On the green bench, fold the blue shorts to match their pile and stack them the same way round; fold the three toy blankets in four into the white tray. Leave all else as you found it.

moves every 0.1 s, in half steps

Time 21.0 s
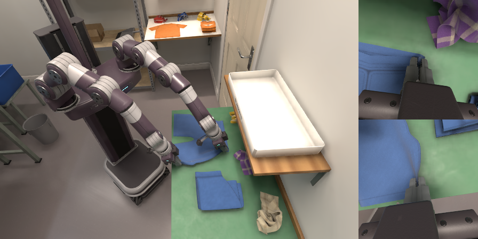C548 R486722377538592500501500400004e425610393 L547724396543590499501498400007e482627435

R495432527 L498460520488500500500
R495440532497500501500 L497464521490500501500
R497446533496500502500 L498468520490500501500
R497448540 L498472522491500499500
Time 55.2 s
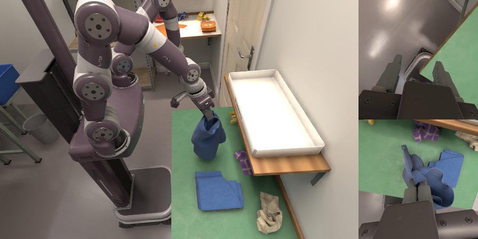C548 R521644380532595503539490409007e454542364 L495691495509599505545500411059e476565484

R496494523495470497500
R497496524495470497500
R497496524495470497500
R498498522495470497500
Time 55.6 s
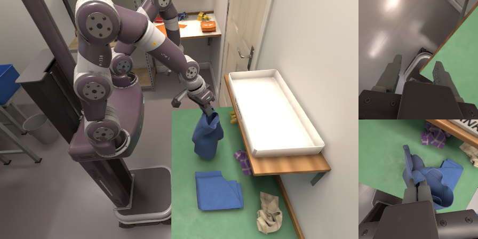C548 R521643386533594507560485421007e453542365 L495691495509599505545500411059e476565484

R498498522493470496500
R499498525494472494500
R499496525495472492500
R500498523496472491500
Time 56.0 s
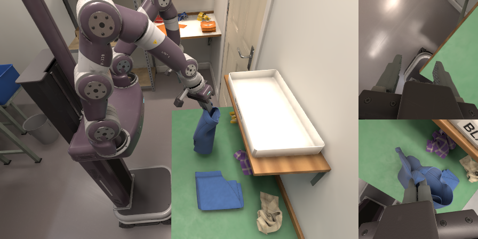C548 R521643392535593510574479436007e454542366 L495691495509599505545500411059e476565484

R502498524498472492500
R504498525498470492500
R506498525496470491500
R505500524496472491500
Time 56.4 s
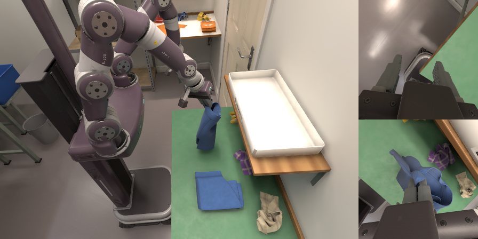C548 R522643397538591515584473453007e454542367 L495691495509599505545500411059e476565484

R506500525496472491500
R506500525498472492500
R508502526498472492500
R508502526496472491500
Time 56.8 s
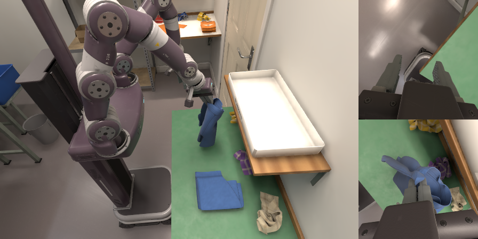C548 R524644403540589521590467471007e456543369 L495691495509599505545500411059e476565484

R508502526496470491500
R508502526496470491500
R508502526496470491500
R510502527496472491500
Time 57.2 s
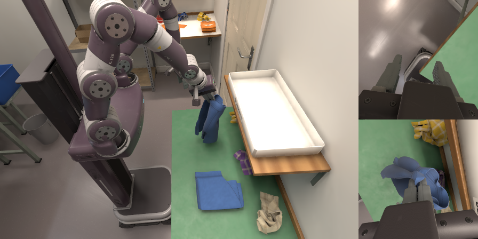C548 R526645408540588527592461491007e459545371 L495691495509599505545500411059e476565484

R509502524498474492500
R505500515499482495500
hold
R498496499501498498500
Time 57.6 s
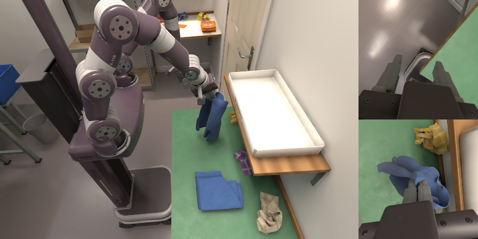C548 R528646411540587530591458501007e461546372 L495691495509599505545500411059e476565484

hold
hold
hold
hold
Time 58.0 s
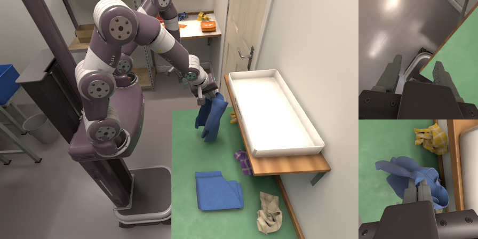C548 R528646411540587530591458501007e461547372 L495691495509599505545500411059e476565484

hold
R501498498 B498500500
R504498498 B497500500
R505498499 B496500500
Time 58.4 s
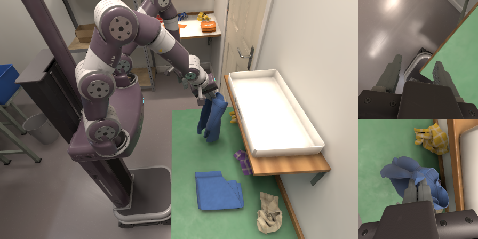C548 R528646411540587530591458501007e460547372 L495691495509599505545500411059e476565483

R507496497 B495500500
R511498497 B493500500
R513498498 B493501500
R513498498 B492501500
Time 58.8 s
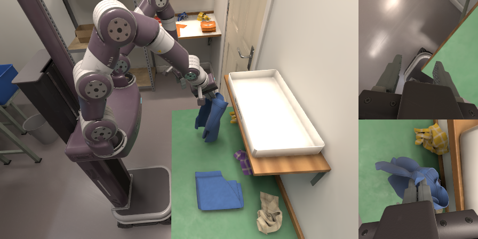C548 R528646411540587530591458501007e459547372 L492691495509599505545500411059e473565483

R517496499 B491501500
R519498500 B490500500
R520496498 B489500500
R520496498 B488500500
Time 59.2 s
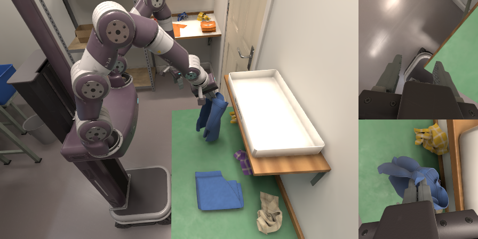C548 R528646411540587530591458501007e458549372 L487691495509599505545500411059e469565483

R523496497 B487501499
R524498498 B486501499
R526498499 B485501500
R526496499 B485500500
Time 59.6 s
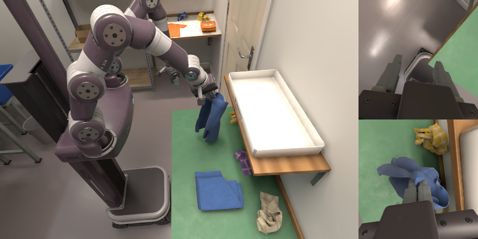C548 R528646411540587530591458501007e456551373 L482691495509599505545500411059e463565483

R529496498 B485500500
R530498497 B484501500
R533498496 B483501500
R531498499 B483501500
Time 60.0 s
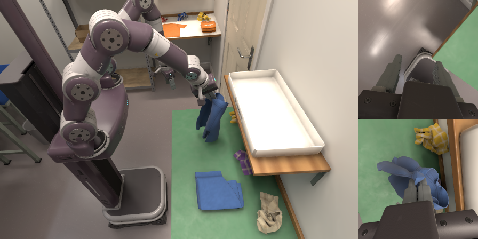C548 R528646411540587530591458501007e454553373 L476691494509599505545500411059e457565483

R531496499 B483501500
R532496498499500497500 B482501500
R534496497 B482500499
R534498497 B482500499
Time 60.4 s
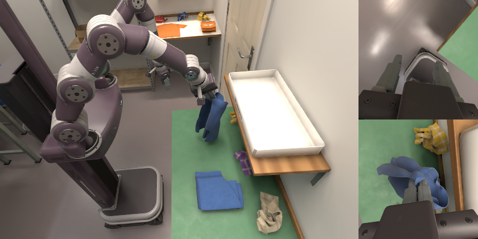C548 R528646411540587530591458501007e451556374 L468691494509599505545500410059e449565483

R534498497 B482501500
R533498499 B482501500
R531496499 B482501500
R531496499 B482501500
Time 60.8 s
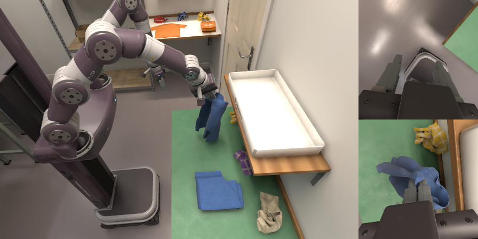C548 R528646411540587530591458501007e448560374 L461691494509599505545500410059e442565483

R532498498 B482501500
R532496498 B483501500
R530498497 B484501500
R532498498 B484501500
